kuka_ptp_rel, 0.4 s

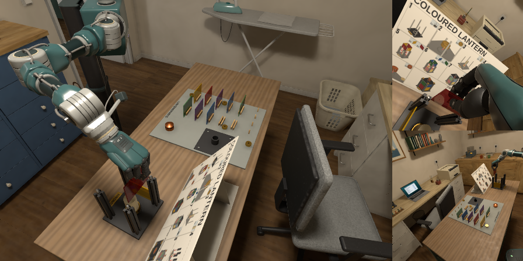R joints 83 124 -81 76 102 -57 -16, 193 -762 247, 3 -2 -100, 83 -56 3, 0, tips 15 38 124, 25 52 126, 4 52 125, -9 35 64, -21 40 53. Torso joints 742. Base. Camera 286 -1146 769, 11 71 -70, 99 -13 2

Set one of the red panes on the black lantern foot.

PTP_REL {A1 1.56, A2 0.07, A3 -2.65, A4 -0.40, A5 1.01, A6 1.58, A7 -1.13}
